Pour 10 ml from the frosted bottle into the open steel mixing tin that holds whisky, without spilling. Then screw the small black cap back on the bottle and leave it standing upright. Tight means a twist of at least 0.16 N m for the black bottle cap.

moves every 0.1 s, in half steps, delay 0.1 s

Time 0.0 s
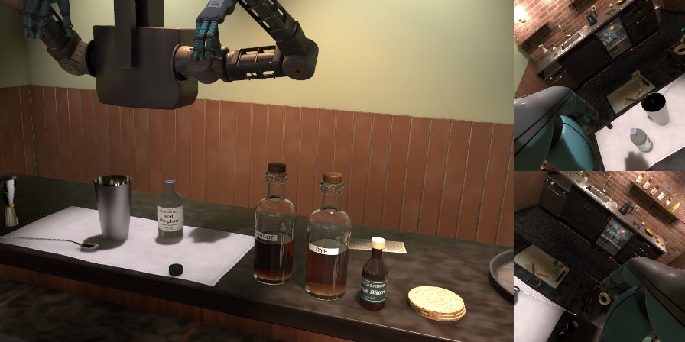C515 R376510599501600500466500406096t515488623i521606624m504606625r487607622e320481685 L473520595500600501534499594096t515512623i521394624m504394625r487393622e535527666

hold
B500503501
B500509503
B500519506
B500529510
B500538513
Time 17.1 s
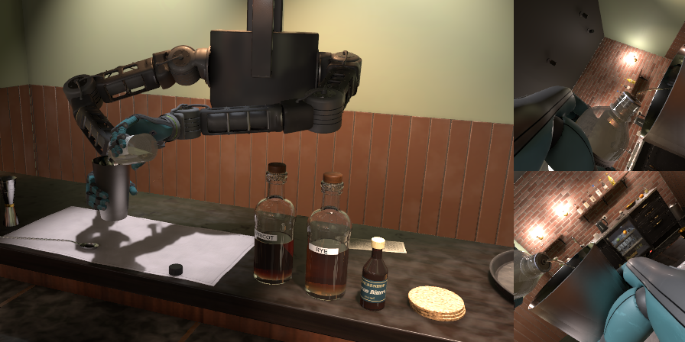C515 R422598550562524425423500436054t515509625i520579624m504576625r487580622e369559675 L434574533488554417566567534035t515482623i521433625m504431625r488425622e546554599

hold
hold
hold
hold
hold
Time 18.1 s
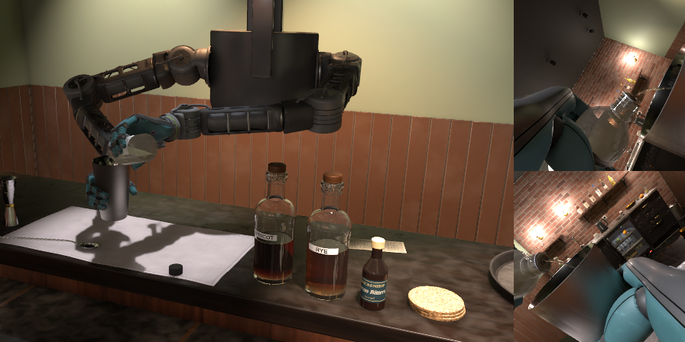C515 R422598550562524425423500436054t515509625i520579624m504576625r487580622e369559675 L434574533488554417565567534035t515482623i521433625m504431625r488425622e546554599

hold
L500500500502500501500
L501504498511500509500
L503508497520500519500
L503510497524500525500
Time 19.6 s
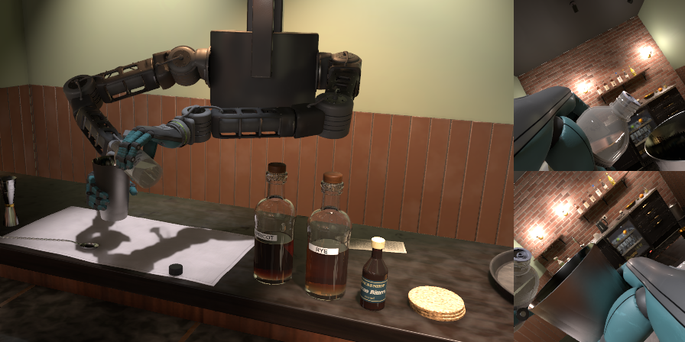C515 R422598550562524425423500436054t515509625i520579624m504576625r487580622e369559675 L435580532459573446535567565035t515482623i520432625m504431625r488425621e551557598

hold
hold
hold
L498498499
L497498500
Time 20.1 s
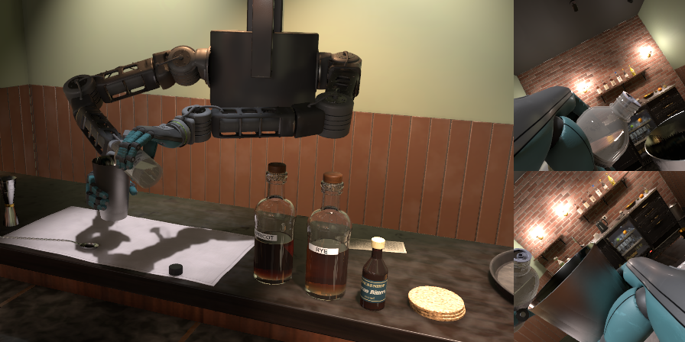C515 R422598550562524425423500436054t515509625i520579624m504576625r487580622e369559675 L435580532459574446535567565035t515482623i520432625m504431625r488425621e552557598

hold
hold
hold
R500508500 L501514496508502509500
R500518500 L504530493516502518500
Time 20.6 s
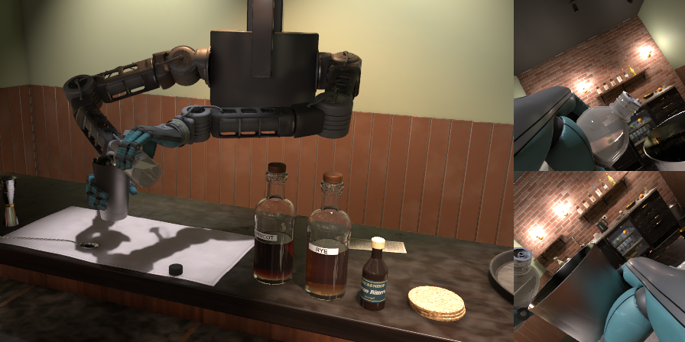C515 R422598550562524425423500436054t515509625i520579624m504576625r487580622e369559675 L435580532459574446535567565035t515482623i520432625m504431625r488425621e551557598

R500528500 L508542491524502525500
R500530500 L507540495527502527500
R498530499 L512534505527502527500e521534509
R500528500 L516522516527502527500e530530507
R500526500 L521512525527500527500e538532508
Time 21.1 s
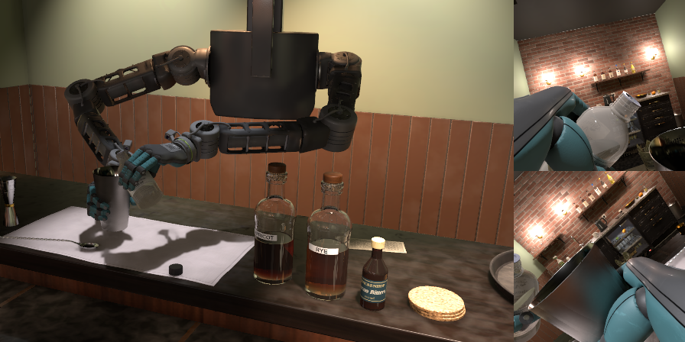C515 R422606550562524425423500436054t515509625i520579624m504576625r487580622e370564674 L437590533440572465521556580035t515482623i520432625m504430625r488425621e556567600

R501524498 L520508532527500527500e541534510
R498518499 L523506535527500527500e541534513
R498514499t500522499i500486499m501489497r500493499 L524506533527502527500e540534515
Rt500507500i500495500m500496499r500498500 L524508533527500527500e539538519
Rt500499500i500501500m500501500r500501500 L522512536527500527500e536540522
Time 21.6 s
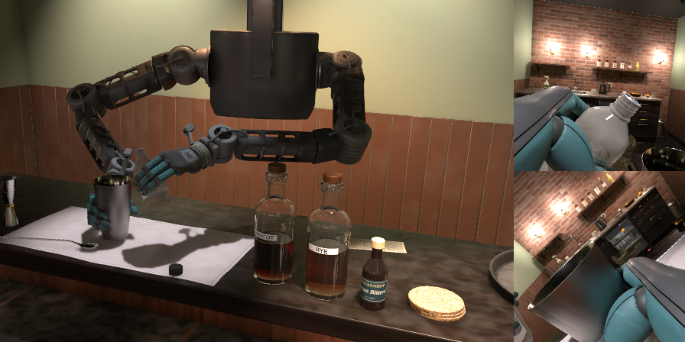C515 R422610550562524425423500436055t515508625i521579625m504576625r487580622e371566674 L441592541425563480510541591035t514482623i520433625m504430625r488425621e565574603

Rt500498500i500503500m500503500r500503500 L524524540527500527500e535546529
Rt500497501i500505500m500505500r500505500 L526536540527502527500e536552538
R500502500t500484499i500521500m500523500r501518501 L528546544525502526500e534556544
Rt500481496i500528497m500529499r500522500 L527548543525500526500e531556547
Rt501482495i500522497m500523499 L524546540523500522500
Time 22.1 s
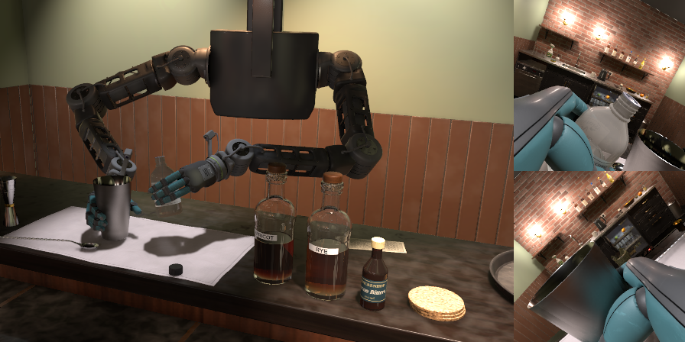C515 R422610550562525425423500436082t515495625i521595626m504590626r488592623e371566674 L447600553412546493503520598035t514481623i520432625m504430625r488425621e574587611

Rt501489495i500506499m500510499r500510499 L519544534520500519500
Rr500504499 L515544523516500516500
Rt500502501 L508548515513500513500
Rt499506503i500498501 L505542507508500509500
L500532503506500505500
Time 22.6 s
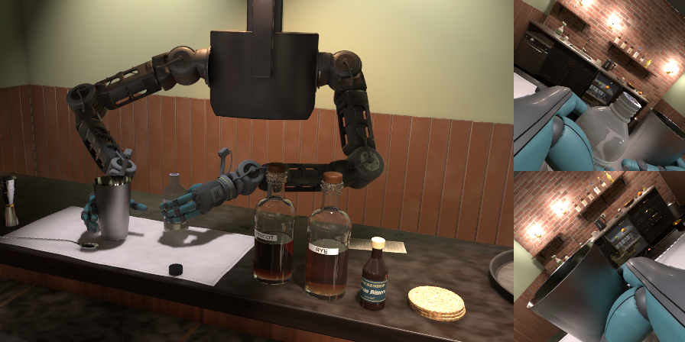C515 R422610550562525425423500436096t516482620i521607624m504607625r487607621e371566674 L451612560406533499500505600035t514481623i520432625m504430625r488425621e578598623

Rt500504502 L500516500
hold
Ri501499500
Lt503465490i500520494
hold
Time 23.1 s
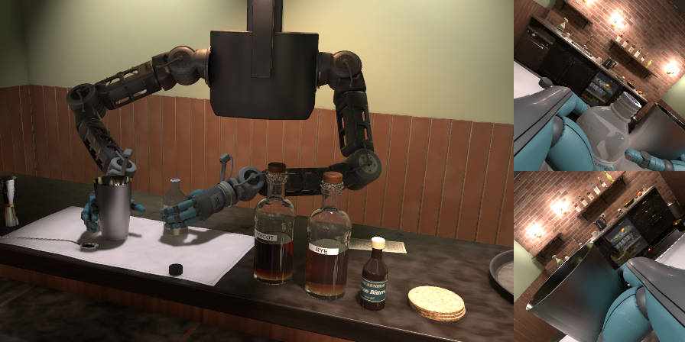C515 R422610550562525425423500436096t515488623i521605625m504607625r487607621e371566674 L451614560405531499500503600035t514481623i521432625m504430625r488425621e577600625

hold
hold
R482490522i500504498
R464476543i500505498
R446462562
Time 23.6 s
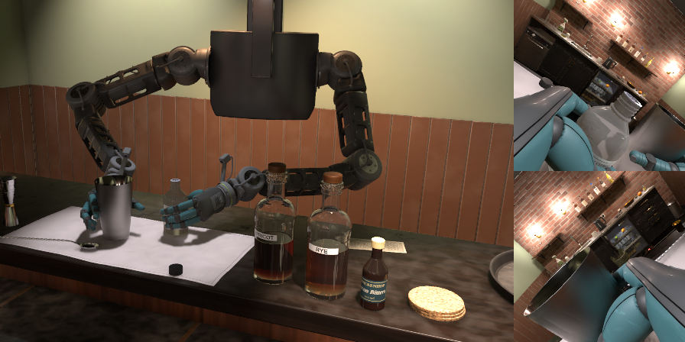C515 R420609553562524425423500436096t515488623i521602626m504607625r487607621e370565675 L451614560405532499500503600035t515481623i521433625m504430625r488425621e577600625

R443448565i500504498
R452424554
R466404537
R479394522
R486396517
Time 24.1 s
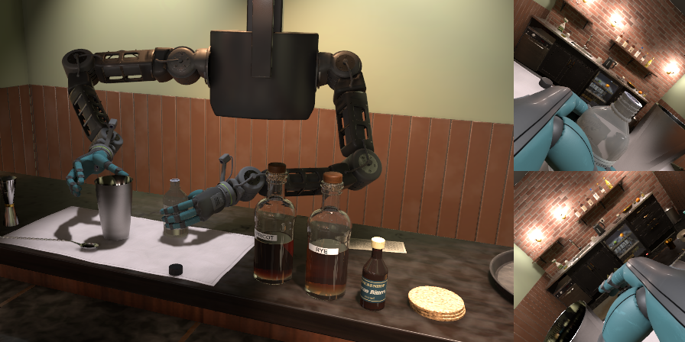C515 R409591566562525425423500436096t515488623i521602626m504607625r487607621e364541687 L451614560405532499500503600035t515481623i521433625m504430625r488425621e577600625

R488404514
R491418511
R495452506
R497482503
hold
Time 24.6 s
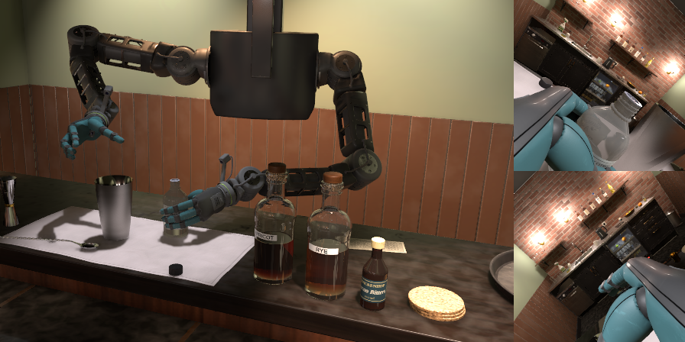C515 R407572569562525425423500436096t515488623i521602626m504607625r487607621e366522694 L451614560405532499500503600035t515481623i521433625m504430625r488425621e577600625

R500500500
hold
Rr500499501
Ri501504499m501500500r500478501
Ri502504499m502500500r501446486
